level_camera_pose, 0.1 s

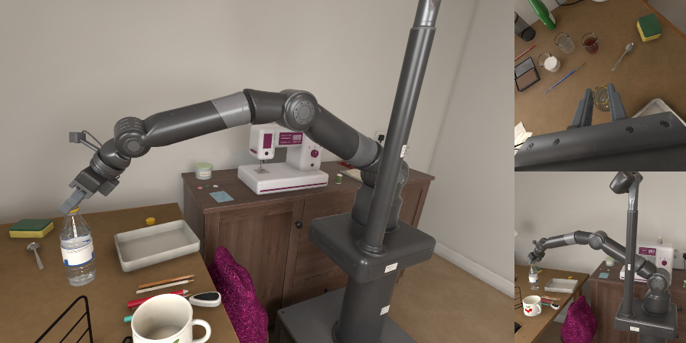R -413 305 574, -66 75 -7, -10 0 100, 26. Camera 516, 2 32 95, 100 -7 0
R397576393434575493490500600026

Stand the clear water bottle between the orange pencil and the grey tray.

R397574393433574493490500600021
